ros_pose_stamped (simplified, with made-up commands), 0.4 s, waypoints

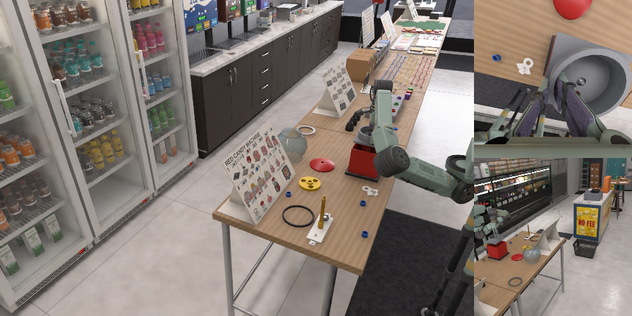R 587 -96 212, 0 -1 -100, 26 -97 1, 12. Base. Camera 409 1404 998, 44 -73 -53, -87 -50 -3
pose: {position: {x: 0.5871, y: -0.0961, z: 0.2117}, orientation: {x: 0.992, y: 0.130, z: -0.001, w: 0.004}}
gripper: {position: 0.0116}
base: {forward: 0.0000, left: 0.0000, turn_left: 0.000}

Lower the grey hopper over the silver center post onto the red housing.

pose: {position: {x: 0.5872, y: -0.0959, z: 0.2072}, orientation: {x: 0.992, y: 0.129, z: 0.000, w: 0.000}}
gripper: {position: 0.0002}
base: {forward: 0.0004, left: -0.0004, turn_left: 0.000}
